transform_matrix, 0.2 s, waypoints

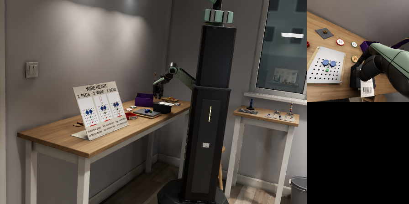R 99 358 138, -5 -3 -100, 76 64 -6, 6, tips 20 38 148, 21 73 149, 8 53 89, -13 48 80. Base. Camera -2255 495 581, 98 -4 -20, -3 -100 9
matrix: -0.642 0.765 -0.054 0.099 0.766 0.642 -0.031 0.358 0.011 -0.061 -0.998 0.138; gripper: 0.006; thumb: 0.020 0.038 0.148; index: 0.021 0.073 0.149; middle: 0.008 0.053 0.089; ring: -0.013 0.048 0.080
base: 0.000 0.000 0.000

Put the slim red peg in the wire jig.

matrix: -0.615 0.786 -0.057 0.142 0.789 0.613 -0.048 0.329 -0.003 -0.075 -0.997 0.147; gripper: 0.000; thumb: 0.020 0.037 0.149; index: 0.021 0.075 0.150; middle: 0.008 0.053 0.090; ring: -0.013 0.048 0.081
